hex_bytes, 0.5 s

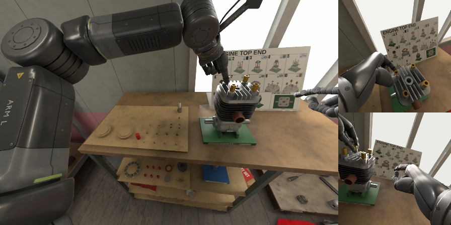R 359 230 231, -32 82 47, 30 -38 87, 0, tips 33 78 94, 29 110 121, 5 40 64, -10 38 59, -22 37 55. L 182 171 373, 49 87 -8, -16 0 -99, 1, tips 14 -35 124, 16 -58 125, 7 -44 68, -10 -40 60, -21 -40 55. Base. Head 25 30. Camera 409, -5 64 77, 100 8 0

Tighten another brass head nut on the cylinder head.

800800800800800800FFF8008008008008008008008008008008008008008008008027FA8066A3811A68FFF8008008008008008008017FE7D98017FA7EF7FA7EE7D4800800800800800
